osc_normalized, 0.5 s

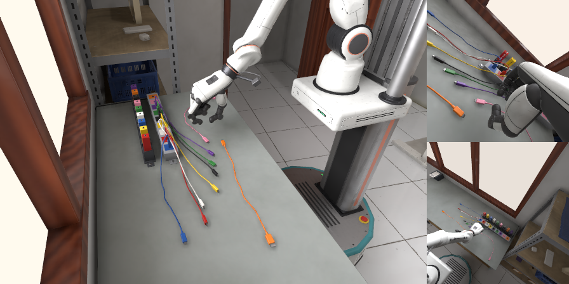R 579 -32 64, 11 -5 -99, 99 10 10, 12, tips 24 43 154, 25 90 157, 9 61 105, -14 57 94, -31 55 84. Base. Camera 825 821 651, -25 -76 -61, -95 31 0

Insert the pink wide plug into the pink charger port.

[-0.019, -0.060, 0.109, 0.082, 0.037, 0.136, 0.83, 0.000, 0.000, 0.000, 0.000, 0.000, 0.000, 0.000, 0.000, 0.000, 0.000, 0.000, 0.000, 0.000, 0.000, 0.000, 0.000, 0.000, 0.000]
